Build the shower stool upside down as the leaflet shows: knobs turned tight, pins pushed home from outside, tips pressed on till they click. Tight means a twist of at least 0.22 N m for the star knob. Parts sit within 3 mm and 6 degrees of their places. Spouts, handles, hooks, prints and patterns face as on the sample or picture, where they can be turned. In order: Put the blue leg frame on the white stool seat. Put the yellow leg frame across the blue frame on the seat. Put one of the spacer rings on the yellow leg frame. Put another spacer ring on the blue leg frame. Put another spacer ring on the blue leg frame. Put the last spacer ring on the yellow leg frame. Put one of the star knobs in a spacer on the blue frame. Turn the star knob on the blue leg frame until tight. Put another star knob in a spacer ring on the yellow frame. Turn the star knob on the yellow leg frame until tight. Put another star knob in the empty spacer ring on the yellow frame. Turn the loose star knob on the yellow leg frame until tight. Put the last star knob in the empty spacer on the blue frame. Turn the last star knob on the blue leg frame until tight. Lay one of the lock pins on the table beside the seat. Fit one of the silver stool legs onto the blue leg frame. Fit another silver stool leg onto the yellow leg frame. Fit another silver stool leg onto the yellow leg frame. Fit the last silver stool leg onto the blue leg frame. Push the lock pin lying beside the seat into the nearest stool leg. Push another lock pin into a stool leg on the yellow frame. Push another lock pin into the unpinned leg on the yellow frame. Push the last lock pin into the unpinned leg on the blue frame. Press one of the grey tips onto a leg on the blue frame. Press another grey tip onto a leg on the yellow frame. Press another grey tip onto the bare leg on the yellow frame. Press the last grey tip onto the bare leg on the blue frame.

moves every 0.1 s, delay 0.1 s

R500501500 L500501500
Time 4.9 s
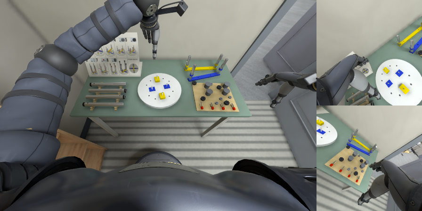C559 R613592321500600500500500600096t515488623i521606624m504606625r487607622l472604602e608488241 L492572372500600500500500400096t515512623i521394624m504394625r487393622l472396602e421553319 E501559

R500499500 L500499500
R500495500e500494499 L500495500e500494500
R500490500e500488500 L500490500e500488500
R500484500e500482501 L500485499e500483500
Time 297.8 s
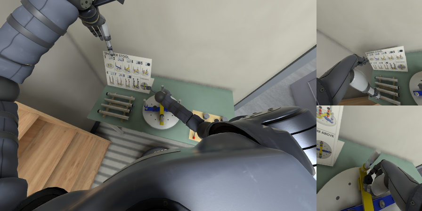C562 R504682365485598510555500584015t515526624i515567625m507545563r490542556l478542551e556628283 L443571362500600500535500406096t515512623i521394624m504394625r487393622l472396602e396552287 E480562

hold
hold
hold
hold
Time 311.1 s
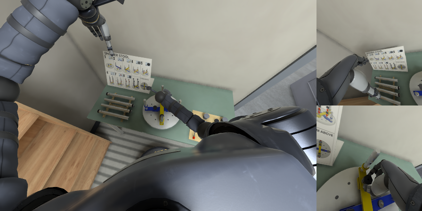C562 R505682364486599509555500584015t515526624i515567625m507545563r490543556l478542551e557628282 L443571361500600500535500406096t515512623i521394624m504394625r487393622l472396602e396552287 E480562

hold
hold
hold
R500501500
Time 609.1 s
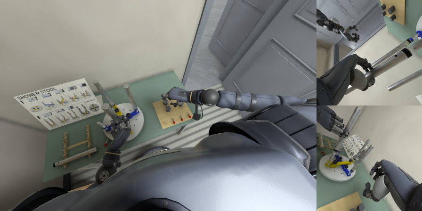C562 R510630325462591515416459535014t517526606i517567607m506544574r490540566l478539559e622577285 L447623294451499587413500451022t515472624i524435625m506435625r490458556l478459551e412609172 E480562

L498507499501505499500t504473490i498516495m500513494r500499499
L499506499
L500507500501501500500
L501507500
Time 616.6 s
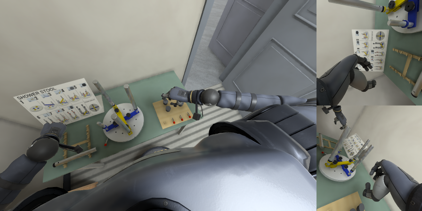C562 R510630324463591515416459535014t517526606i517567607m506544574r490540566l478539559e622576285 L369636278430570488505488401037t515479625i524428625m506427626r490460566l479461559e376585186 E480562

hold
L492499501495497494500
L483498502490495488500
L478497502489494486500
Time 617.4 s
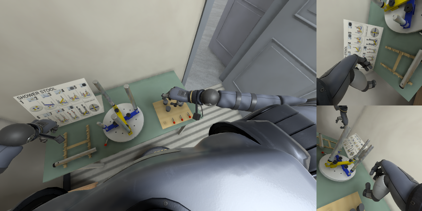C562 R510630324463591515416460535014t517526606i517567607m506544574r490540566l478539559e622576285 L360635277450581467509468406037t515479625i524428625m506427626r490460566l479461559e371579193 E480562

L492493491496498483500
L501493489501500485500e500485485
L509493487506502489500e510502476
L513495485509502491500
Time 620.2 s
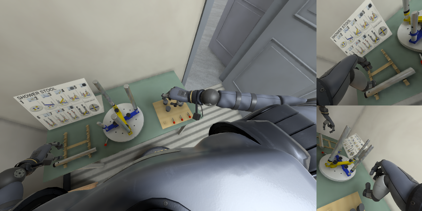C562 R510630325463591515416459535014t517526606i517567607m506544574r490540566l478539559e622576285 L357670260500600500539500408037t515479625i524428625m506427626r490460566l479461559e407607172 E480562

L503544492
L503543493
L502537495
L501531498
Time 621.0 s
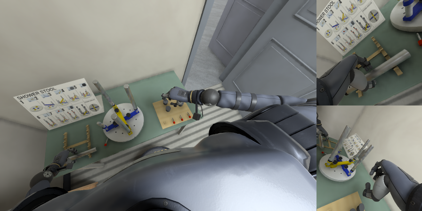C562 R510630325463591515416459535014t517526606i517567607m506544574r490540566l478539559e622576285 L358698256500600500538500407037t515479625i524428625m506427626r490460566l479461559e409613179 E480562

hold
hold
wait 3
Lt500493500i500504501m500505500
Li500504501
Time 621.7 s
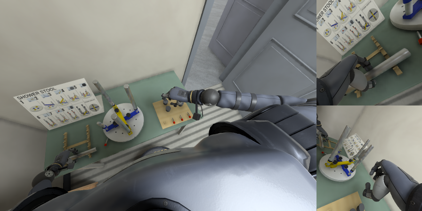C562 R510630325463591515416459535014t517526606i517567607m506544574r490540566l478539559e622576285 L358698256500600500538500407035t515478625i524428625m506428626r490460566l479461559e409613179 E480562

Lt500494500i500505500m500506500
Li500507500m500506500
Lt500500499i500507499m500506499
Lt500494498i500503499m500503499
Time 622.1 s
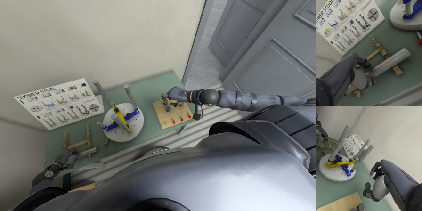C562 R510630325463591515416459535014t517526606i517567607m506544574r490540566l478539559e622576285 L358698256500600500538500407025t515474625i524434626m506433626r490460566l479461559e409613179 E480562

Lt501481495i499506498m500506497r500499498l500499498
Lt503470490i498510496m500509495r500500497l501500497
Lt503470489i498513496m499513495r500500497l501500497
Li498515495m499514494r500500497l501499498
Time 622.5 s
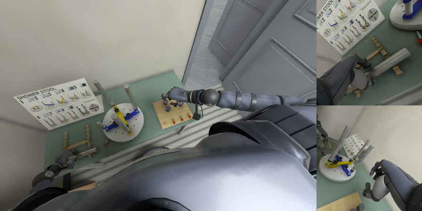C562 R510630325463591515416459535014t517526606i517567607m506544574r490540566l478539559e622576285 L358698256500600500538500407022t515471624i524434625m506434625r490460563l479461556e409613179 E480562

Lr500500497l501500498
Ll500500498
Lr500500497l500500498
hold
Lr500499497l500499498
L499500500
hold
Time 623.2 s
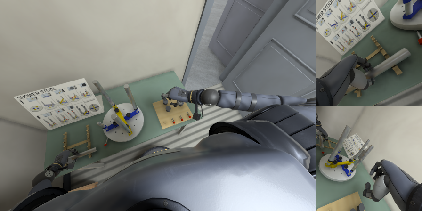C562 R510630325463591515416459535014t517526606i517567607m506544574r490540566l478539559e622576285 L358698256500600500538500407022t515471624i524434625m506434625r490459558l479460553e409613179 E480562

Lr500499499l500499499
hold
hold
L500487500r500499499l500499499
L501473500500500499500
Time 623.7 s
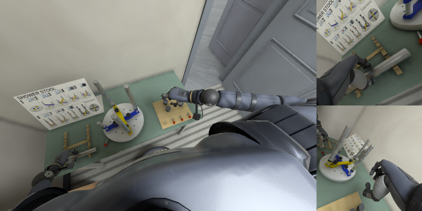C562 R510630325463591515416459535014t517526606i517567607m506544574r490540566l478539559e622576285 L358698256500600500538500407022t515471624i524434625m506434625r490458557l478459552e409612178 E480562

L502463502501500497500e500490486
L505459505503499495500e499489487
L509459510506498491500
L513462513508497487500
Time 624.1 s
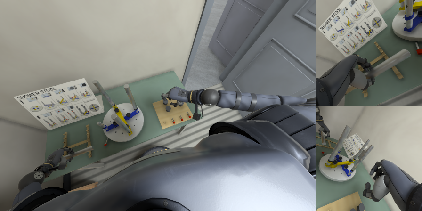C562 R510630325463591515416459535014t517526606i517567607m506544574r490540566l478539559e622577285 L360681258505600503539501408022t515471624i524434625m506434625r490458556l478458551e409608172 E480562

L515467515509497485500
L515471517509497484500
L516474517510497484500
L516474517510497484500
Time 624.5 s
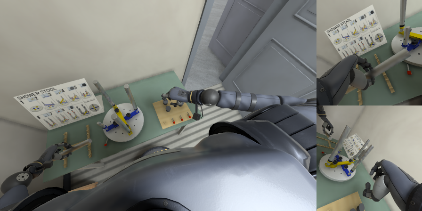C562 R510630325463591515416459535014t517526606i517567607m506544574r490540566l478539559e622577285 L367667265526595517544504410022t515471624i524434625m506434625r490458556l478458551e408606171 E480562

L517475516510497484500
L516475517510497484500
L516476517510497483500
L516476517510497483500
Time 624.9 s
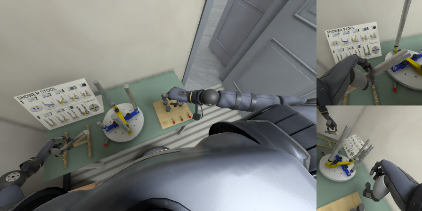C562 R510630325463591515416459535014t517526606i517567607m506544574r490540566l478539559e622577285 L375656273546583532549507413022t515471624i524434625m506434625r490458556l478458551e409608172 E480562

L516475517510496484500
L517475517510496484500
L517476517510497484500
L517476517510497484500
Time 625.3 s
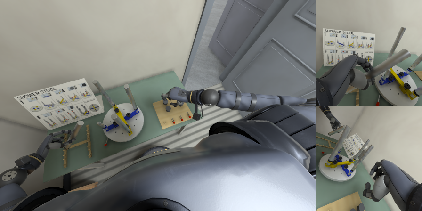C562 R510630325463591515416460535014t517526606i517567607m506544574r490540566l478539559e622577285 L381645280560567545555507416022t515471624i524434625m506434625r490458556l478458551e412611174 E480562

L517476517510497484500
L517476517510497484500
L518476518510497484500
L518477518510497484500
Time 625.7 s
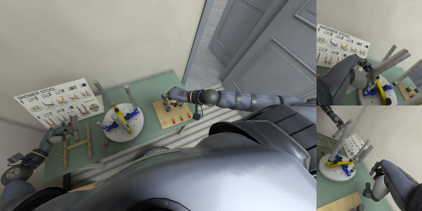C562 R510630325463591515416460535014t517526606i517567607m506544574r490540566l478539559e622577285 L390632289571541557560506420022t515471624i524434625m506434625r490458556l478458551e418617178 E480562

L518476517510497484500
L518477517510497484500
L518481517510496484500
L517488516509497485500
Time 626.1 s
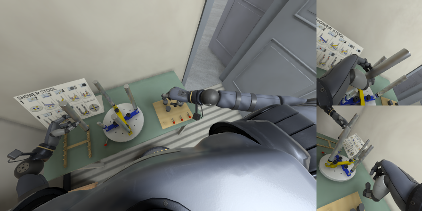C562 R510630325463591515416459535014t517526606i517567607m506544574r490540566l478539559e622577285 L397622296575518564564503423022t515471624i524434625m506434625r490458556l478458551e423620182 E480562

L512503511506498490500
L505515506503499495500
L501514502
L500506500
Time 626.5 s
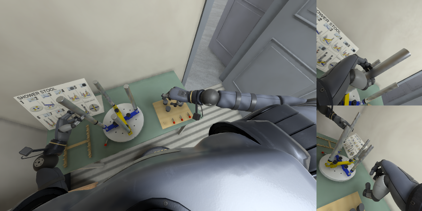C562 R510630324463591515416459535014t517526606i517567607m506544574r490540566l478539559e622577285 L402622301574500567567500426022t515471624i524434625m506434625r490458556l478458551e431625188 E480562

hold
hold
hold
hold
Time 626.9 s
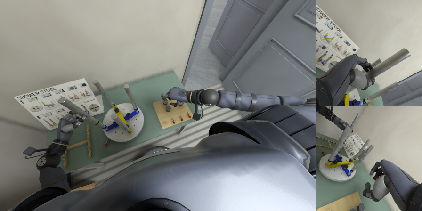C562 R510630325463591515416459535014t517526606i517567607m506544574r490540566l478539559e622577285 L402623301574500567567500426022t515471624i524434625m506434625r490458556l478458551e431625188 E480562

hold
L500502499500498500500
L500504499501495500500
L500505499501494499500
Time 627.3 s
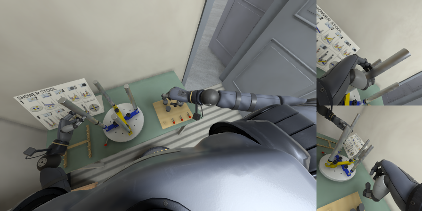C562 R510630325463591515416460535014t517526606i517567607m506544574r490540566l478539559e622577285 L402623301573500568568500427022t515471624i524434625m506434625r490458556l478458551e432625188 E480562

L501505500501494499500
L501506500501495500500e509499497
L501507499500496500500t504472490r499499499e505499496
L500508499e502499497
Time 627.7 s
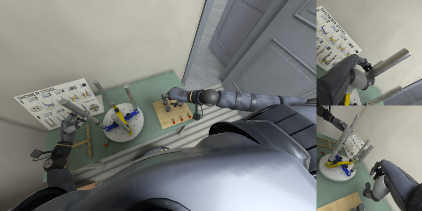C562 R510631324463591515416459535014t517526606i517567607m506544574r490540566l478539559e622577285 L402625301567498575575500433022t515471624i524434625m506434625r490457556l478458551e437625187 E480562

L500507500e500500499
L500506500501500500500e499500500
L500506500e499500500
L501506500e499500500
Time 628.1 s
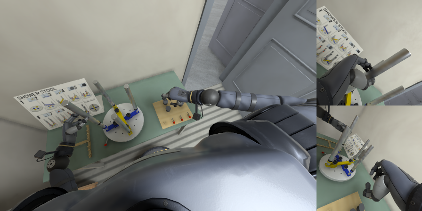C562 R510630325463591515416459535014t517526606i517567607m506544574r490540566l478539559e622577285 L402628301566498575575501434022t515471624i524434625m506434625r490457556l478458551e438625187 E480562

hold
L500501500
hold
hold
L500512500e499500500
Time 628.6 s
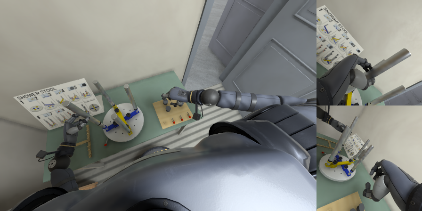C562 R510630325463591515416459535014t517526606i517567607m506544574r490540566l478539559e622577285 L402628301566498575575501434022t515471624i524434625m506434625r490457556l478458551e437625187 E480562

L500523500500499499500e498500500
L500529500e498500501
L500529500500498499500e498501503
L500528500e498501503
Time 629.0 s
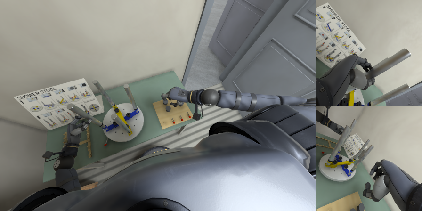C562 R510630325463591515416459535014t517526606i517567607m506544574r490540566l478539559e622577285 L402637301565497576576500435022t515471624i524434625m506434625r490457556l478458551e437626188 E480562

L500526500e497501504
L500519500499499500500e498501503
L500512500e500501502
hold
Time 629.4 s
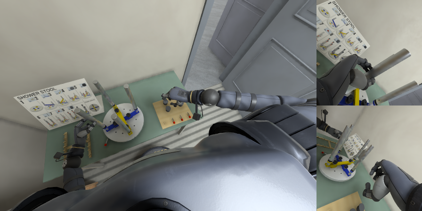C562 R510630324463591515416459535014t517526606i517567607m506544574r490540566l478539559e622577285 L402646301564497577577500436022t515471624i524434625m506434625r490457556l478458551e436626189 E480562

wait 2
L499502499t502486496i499508498m500507498
Lt501500500i500501500m500501500
Lt500501500i500498500m500499500
Lt500502500i500497500m500497500
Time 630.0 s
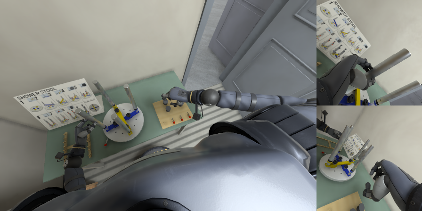C562 R510630324463591515416459535014t517526606i517567607m506544574r490540566l478539559e622577285 L402647301564497577577499436026t516473625i524433626m507433626r490457556l478458551e436626190 E480562

Lt500503500i500496500m500496500
Lt500508500i500493500m500492500r500501502l500501501
Lt500509500i500493500m500493500r501504503l501502505
Lr500501505l500501503
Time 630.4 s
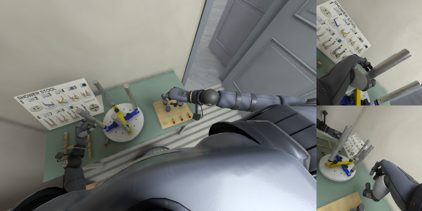C562 R510630325463591515416459535014t517526606i517567607m506544574r490540566l478539559e622577285 L402647301564497577577499436039t516480625i524426626m507425626r490459557l478459552e436626190 E480562

Lr500501504l501502505
Lr500500506l500500503
L497501496
L488501486r500500504l500500502
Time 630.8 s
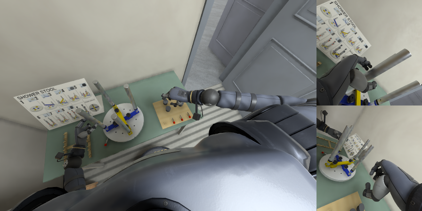C562 R510630325463591515416459535014t517526606i517567607m506544574r490540566l478539559e622577285 L401647300564497577577499436044t516483625i524424626m507424626r490460564l478460557e436626189 E480562

L482502479
L481502478
L485501482l501500501
L492501491
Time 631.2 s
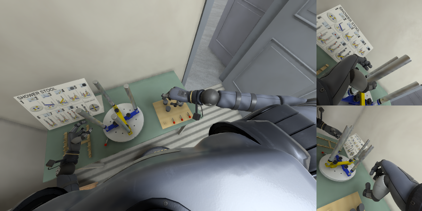C562 R510630325463591515416459535014t517526606i517567607m506544574r490540566l478539559e622577285 L394648292564497577577499436045t516483625i524424626m507424626r490460566l478460559e434625186 E480562

Ll501501501
hold
hold
Li500499500
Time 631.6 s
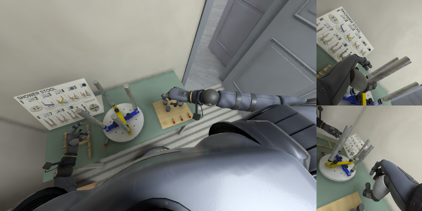C562 R510630325463591515416459535014t517526606i517567607m506544574r490540566l478539559e622577285 L393648291564497577577499436045t516483625i524424626m507424626r490460566l479461559e433625186 E480562

Lt499505501i498493501m499508496
Lt499515501i496483501m498522483
Lt499523499i494476499m499531463
Lt500523498i493479497m501523457
Lm501510472
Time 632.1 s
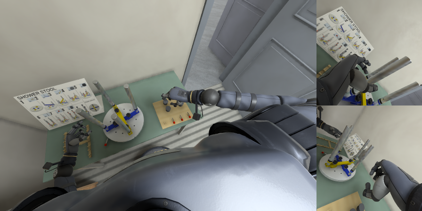C562 R510630325463591515416459535014t517526606i517567607m506544574r490540566l478539559e622577285 L393648291564497577577499436059t514501625i519403626m505452598r490460566l479461559e433625186 E480562

Lm501500486
Lm500500495
Li500499500m500500496
R502502500500502500500 L500501500499501501500t500489501i500506501
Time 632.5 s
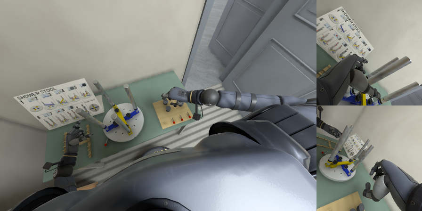C562 R510630325463591515416459535014t517526606i517567607m506544574r490540566l478539559e622577285 L393648291564497577577499436071t515512623i515395624m506456576r490460566l479461559e433625186 E480562

R506504501499506500500 L498501501495501503500t500484500i500512501
R511507501499510500500 L496502501490501504500t500486498i500512501
R515509501498514499500 L495502502486502506500t500489493i500508499
R518510501498518499500 L494502502484502507500t501488485i500509489e463480480
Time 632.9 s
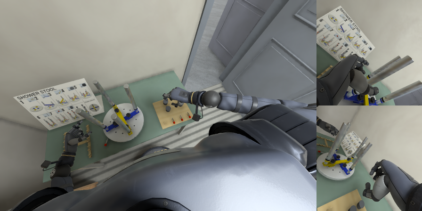C562 R513632325464592517419460542014t517526606i517567607m506544574r490540566l478539559e623579280 L393648292565505576576497435051t515497623i515407626m506456574r490460566l479461559e430623183 E480562

R520510502498519499500 L493502503483502508500t501490485i500511484
R520511502498519499500 L494503502483502508500t501489489i501510484
R520511502498519499500 L494504502483501508500t501490495i501510491
R518511502498517499500 L494505502484501507500i502511497
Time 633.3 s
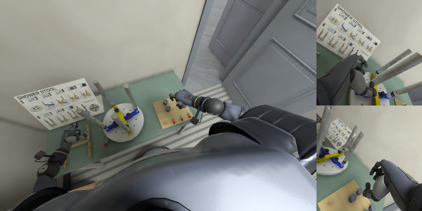C562 R522636326471593524435463566014t517526606i517567607m506544574r490540566l478539559e620592256 L390650293565533568575488435028t516482607i516422609m506456574r490460566l479461559e406608174 E480562

R514509501498513499500 L496505501488500505500i501507500
R510507501499510499500 L497505500491500504500t500499500i501505500e454460507
R509506501499509499500 L498504500492500504500i500503500e463465509
R510506501499509500500 L498503500492500504500e480481507
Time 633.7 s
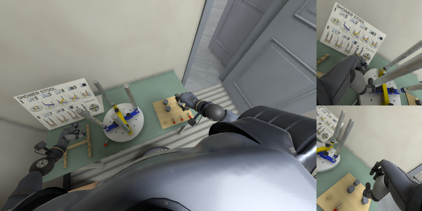C562 R528639327477594526448465578014t517526606i517567607m506544574r490540566l478539559e615597245 L388652293562550561576483437018t517476606i517431608m506456574r490460566l479461559e387592176 E480562

R514508501499512500500 L498506499489499505500t500497500e509510499
R518510500499516500500 L496510497485498507500t500498500i500504499m500500499
R521511499498518499500e475514467 L495514494484496509500i500501500m501500500
R521512500498519499500e473514470 L496517492484495510500t501497499i501504498m500500499
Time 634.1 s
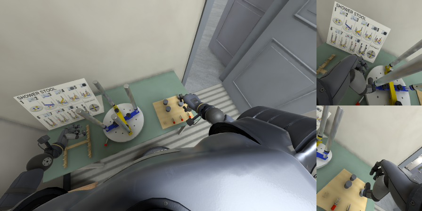C562 R535643327482594529465467587014t517526606i517567607m506544574r490540566l478539559e606603232 L387656292556565552578479442014t517474606i517434608m506456574r490460566l479461559e393599176 E480562

R521513501499519500500 L499520491484494510500t501499500i500498500m500500501
R521514500499519500500 L503521491485493510500
R522514498498519500500 L507524489486492511500t500501501
R523513498499519500500 L510525489486492511500
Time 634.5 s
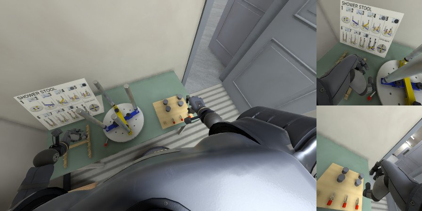C562 R543647327490595530487469594014t517526606i517567607m506544574r490540566l478539559e596607223 L386663288544580541585478453013t518473606i518434607m506456574r490460566l479461559e401607177 E480562

R523514497499518501500e471507481 L513527489486492511500
R524515496499518501500e479504486 L515528489486492511500
R525515495499519501500e486501490 L516529489487492512500
R525515494499519501500e492500494 L517529489487492512500
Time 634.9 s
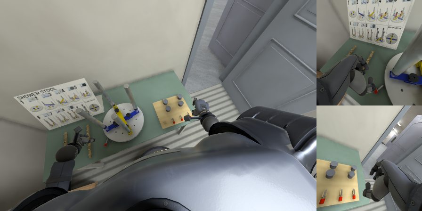C562 R555653326497595530517471594014t517526606i517567607m506544574r490540566l478539559e583610214 L392676282524594526594485469014t518473607i517433607m506456575r490460566l479461559e419619182 E480562

R527514493499519501500e498498497 L519530489488491511500
R528514492498518501500e503498499 L519529489488491511500
R529513491497518502500e508496502 L516524491490493509500
R530513490497519502500e513495504 L511517494493496507500
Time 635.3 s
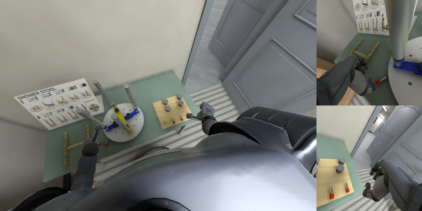C562 R565658323503596528540473588014t517526606i517567607m506544574r490540566l478539559e583609213 L398687277508599512598494482014t518473607i517433607m506456575r490460566l479461559e430625187 E480562

R531512489497519502500e513495504 L505510497496498504500
R532511488496518502500e505498501
R532511487495517503500
R533511486495518503500
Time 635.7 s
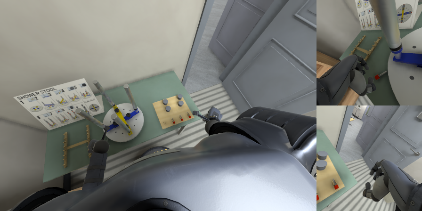C562 R581664318506598521565480573014t517526606i517567607m506544574r490540566l478539559e586607213 L401692275501600505599500486014t518473607i517433607m506456575r490460566l479461559e434626190 E480562

R534511485495518503500
R535511485494517504500
R536510484494517504500e504500502
R536510484494518503500e504501504
